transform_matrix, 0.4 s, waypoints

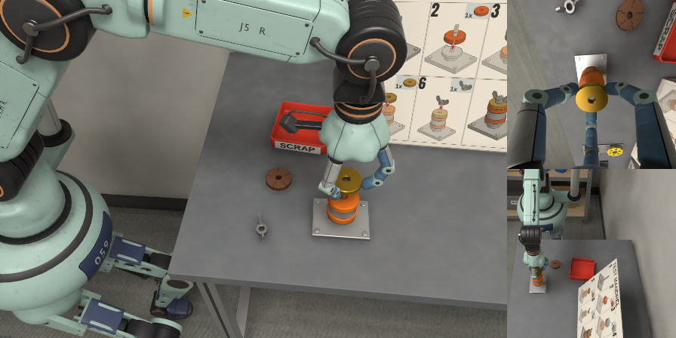R 560 17 122, 0 0 -100, 54 84 0, 45, tips 0 -30 146, 27 15 146, -26 15 146. Base. Camera 511 -375 624, -16 62 -77, 99 14 -9
matrix: -0.840 0.543 -0.002 0.560 0.543 0.840 -0.001 0.017 0.001 -0.002 -1.000 0.122; gripper: 0.045; thumb: 0.000 -0.030 0.146; index: 0.027 0.015 0.146; middle: -0.026 0.015 0.146
base: 0.000 0.000 0.000

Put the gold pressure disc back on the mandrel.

matrix: -0.839 0.543 -0.002 0.559 0.543 0.839 -0.001 0.017 0.001 -0.002 -1.000 0.099; gripper: 0.030; thumb: 0.000 -0.022 0.143; index: 0.017 0.010 0.142; middle: -0.016 0.009 0.142
